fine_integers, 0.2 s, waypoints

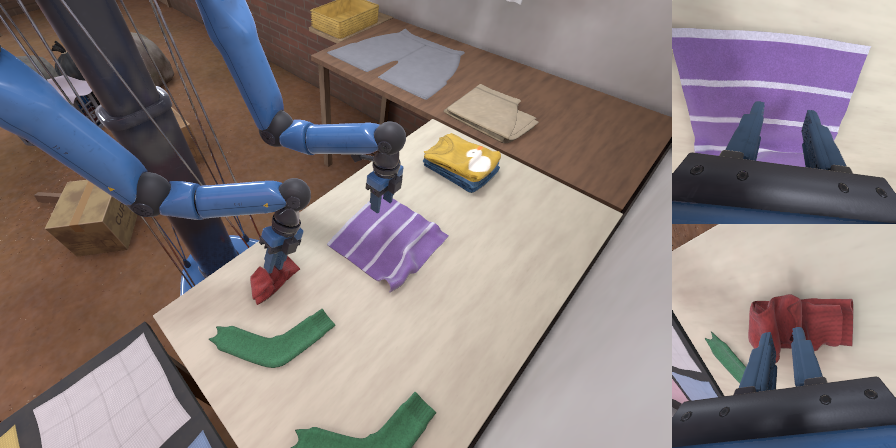R 374 31 807, -3 -43 -90, 5 90 -43, 22. L 453 366 852, 0 0 -100, 0 100 0, 44. Base. Camera 833 -165 1566, -46 42 -78, 70 72 -2
37355,3092,80732,-914,-30462,6932,2156,45324,36635,85172,45,31381,62,4401,0,0,0

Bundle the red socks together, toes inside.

37293,2346,83520,-925,-31134,3371,4761,45385,36648,85217,44,31379,64,4401,-11,-38,-1
